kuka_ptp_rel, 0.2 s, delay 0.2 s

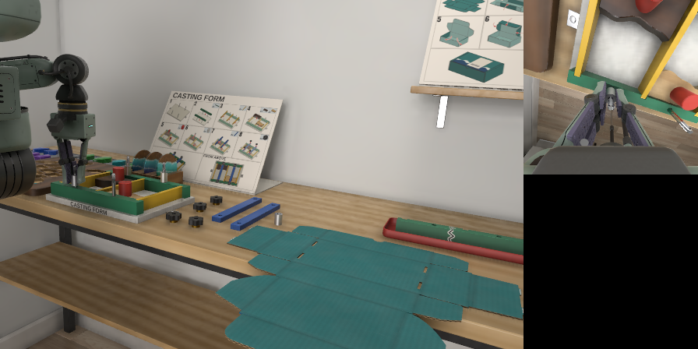R joints -94 103 61 137 -121 -100 -68, 488 103 923, 0 0 -100, 33 -94 0, 15. Torso joints 577. Base. Camera -207 -740 1173, 87 44 -22, 46 -89 6

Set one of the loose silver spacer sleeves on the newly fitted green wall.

PTP_REL {A1 -0.03, A2 -0.01, A3 0.03, A4 0.03, A5 0.05, A6 0.01, A7 0.00}
GRIP(0.5)
